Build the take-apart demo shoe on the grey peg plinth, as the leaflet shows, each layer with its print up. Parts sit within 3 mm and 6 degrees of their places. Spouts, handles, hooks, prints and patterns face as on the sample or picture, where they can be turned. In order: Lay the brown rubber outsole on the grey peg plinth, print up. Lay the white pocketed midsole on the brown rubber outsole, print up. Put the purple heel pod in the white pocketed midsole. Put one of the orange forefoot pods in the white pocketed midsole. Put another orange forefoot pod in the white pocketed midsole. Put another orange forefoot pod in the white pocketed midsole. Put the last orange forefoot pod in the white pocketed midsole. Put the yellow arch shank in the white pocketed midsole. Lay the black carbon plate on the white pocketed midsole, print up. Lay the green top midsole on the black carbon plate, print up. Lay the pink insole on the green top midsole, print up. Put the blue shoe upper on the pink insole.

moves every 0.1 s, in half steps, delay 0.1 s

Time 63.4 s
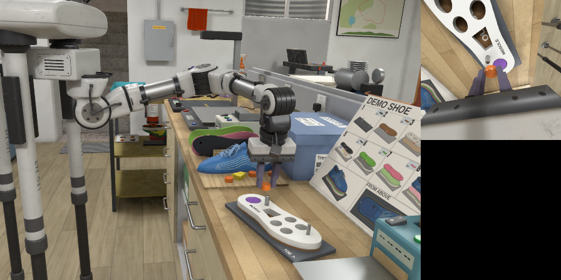C515 R538586467498598517401500487026e495525537

R548516415e513520396
R547522417500502498500e507520396
R544524422500502498500e501526397
R535524439e497526415
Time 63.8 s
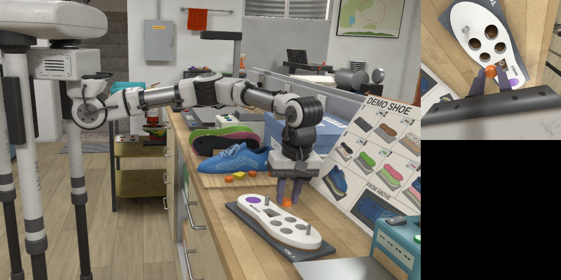C515 R548589449497598518401500488026e499530514

R526522459
R515518478
R506512492
R502508498
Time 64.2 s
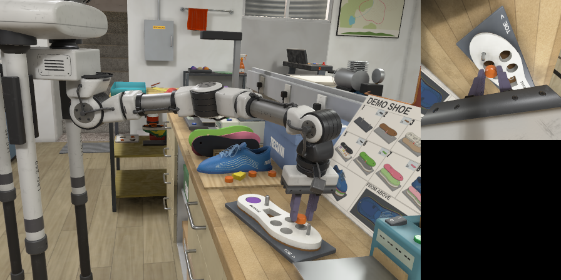C515 R554594439498598518401500489026e498535500

hold
hold
hold
R500500502
hold
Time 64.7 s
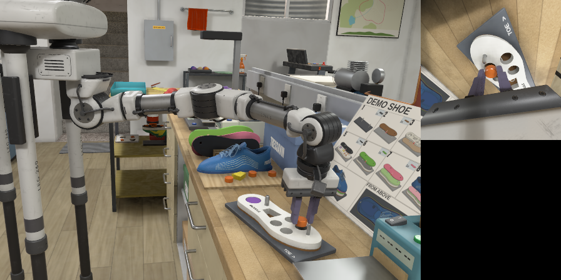C515 R554595439498598518401500489026e498535500

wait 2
R500502500
R502504500
R504506499
R502508500
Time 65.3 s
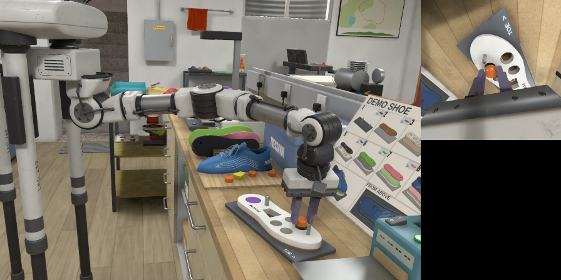C515 R554595439498598518401500489026e498536500

R500508500
R500508500
R500508500
R500508500
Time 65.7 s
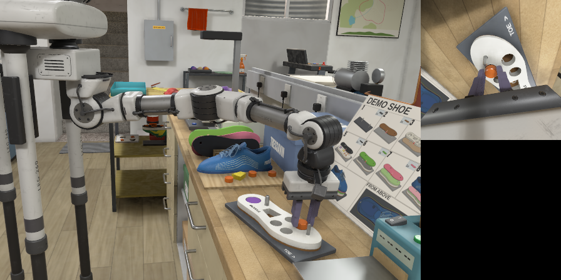C515 R554597439498598518401500489026e498537499

R500506500
hold
hold
hold
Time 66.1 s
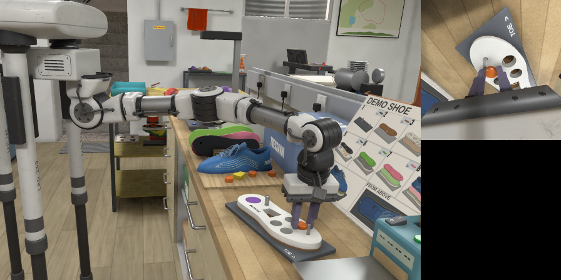C515 R554598439498598518401500489026e498537499

R500500500500502500510
R500500502500502500508
hold
hold
hold
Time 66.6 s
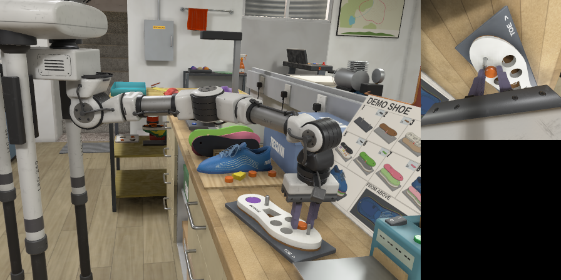C515 R554598439498598518401500490026e498537500

hold
R500496498
R500488500
R499482504
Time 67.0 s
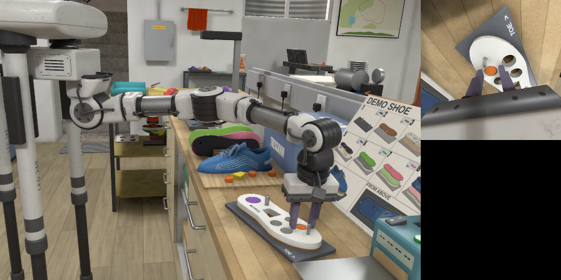C515 R554598439498598518401500490034e498537500

R496484511
R487486525500504500500
R479484542500508500500e505476565
R472480564500510500500e502470590
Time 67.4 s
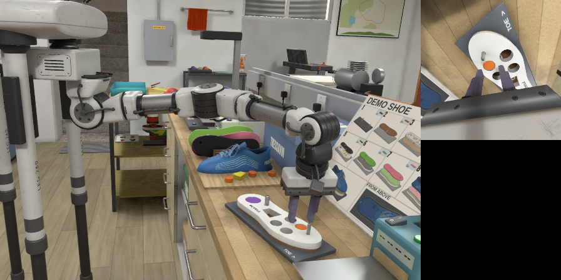C515 R553595442499598518400500491034e499535504

R461478581500512500500e498470607
R457480590500514500500e491472613
R457484592500516500500e482474611
R457490592500516502500e477482606
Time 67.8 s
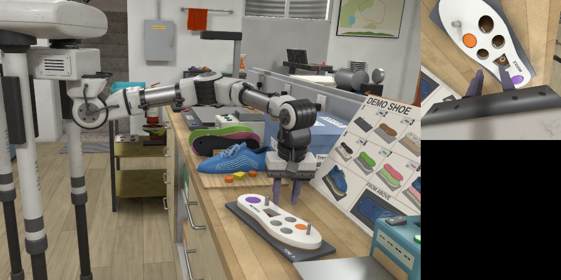C515 R546590458501598518400501499034e498529525

R455494592500514502500e472484601
R456498594500514502500e466486600
R456502594500516502500e459492600
R454504597500516500500e452492597
